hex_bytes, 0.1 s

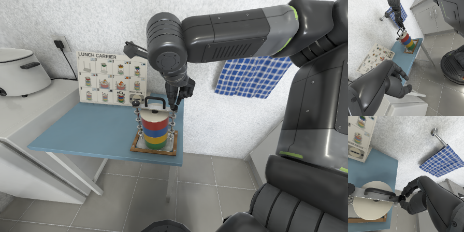R 20 242 339, 0 100 -1, 42 1 91, 14, tips 15 33 124, 23 60 125, 7 64 127, -10 40 65, -22 39 60. L -456 180 17, 1 100 0, -70 1 -72, 5, tips 15 -32 124, 15 -62 126, 6 -43 74, -10 -40 66, -22 -39 59. Base. Head -31 35. Camera 1282, 5 67 74, 100 -8 0

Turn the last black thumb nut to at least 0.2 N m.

8087FD804806814527DE98008008008008008007FD7EF7F6800800800800800800800800800800800800F12800800800800800800800800800800800800800800800800800800800800
